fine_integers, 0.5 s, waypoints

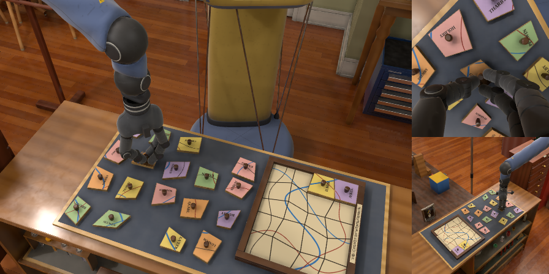R 666 -340 848, -1 0 -100, -44 90 1, 1, tips 0 -13 175, 15 13 178, -15 8 176. Base. Camera 1330 -193 1646, -68 1 -74, 1 100 0
66550,-34035,84819,7117,-30531,-71,64,0,-1263,17513,1517,1347,17777,-1517,754,17573,0,0,0

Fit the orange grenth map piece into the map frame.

67764,-25626,88592,11904,-29011,-15,0,0,-863,17414,1517,485,17463,-1517,784,17562,7,8,9
